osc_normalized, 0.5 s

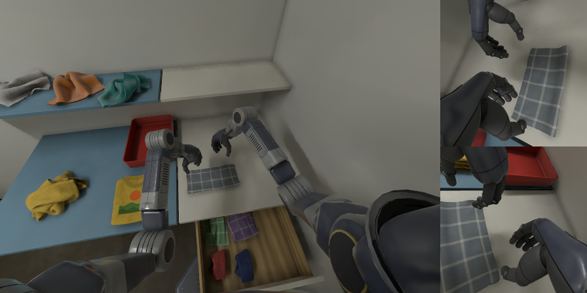R 555 -106 867, -23 -8 -97, 68 70 -21, 43, tips 15 18 124, 21 76 125, 4 77 125, -12 77 122, -28 78 109. L 497 37 868, -20 9 -97, -68 70 21, 44, tips 15 -17 124, 21 -76 125, 4 -76 125, -13 -76 122, -27 -78 110. Base. Head -10 52. Camera 113 -18 1491, 60 -10 -79, -17 -98 0

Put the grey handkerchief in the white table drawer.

[-0.100, 0.127, -0.034, 0.085, -0.092, 0.399, 0.10, 0.000, 0.000, 0.000, 0.000, 0.000, 0.000, 0.000, 0.000, 0.000, 0.000, 0.000, 0.000, 0.000, 0.000, 0.000, -0.149, -0.152, -0.038, -0.043, -0.175, -0.416, 0.09, 0.000, 0.000, 0.000, 0.000, 0.000, 0.000, 0.000, 0.000, 0.000, 0.000, 0.000, 0.000, 0.000, 0.000, 0.000, 0.000, 0.000, 0.000, 0.000, 0.000]
